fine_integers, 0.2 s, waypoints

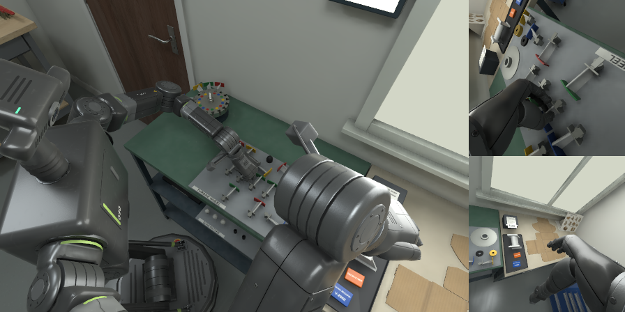R 502 -287 541, 0 0 -100, 100 0 0, 96, tips 15 -12 123, 21 106 124, 4 106 125, -13 107 122, -28 104 102. L 453 176 30, 5 35 -93, -60 76 25, 3, tips 15 -36 124, 24 -54 125, 6 -54 125, -10 -41 66, -22 -39 59. Base. Camera 299 -385 943, 12 58 -80, 98 -22 -1
50154,-28720,54093,22208,22210,13,9600,1493,-1203,12307,2112,10564,12424,394,10632,12533,-1255,10667,12163,-2815,10435,10223,45328,17601,2958,-9100,27958,4860,291,1528,-3613,12408,2365,-5423,12514,625,-5386,12526,-981,-4075,6558,-2155,-3900,5937,0,0,0

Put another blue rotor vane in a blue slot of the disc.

50136,-28707,54104,22209,22208,11,9600,1492,-1200,12307,2112,10562,12425,393,10631,12533,-1256,10666,12164,-2816,10434,10224,45334,17606,2962,-9101,27957,4859,19,1676,-5210,11861,2165,-4739,12223,623,-4848,12178,-981,-4075,6265,-2047,-3899,5688,-1,4,-3
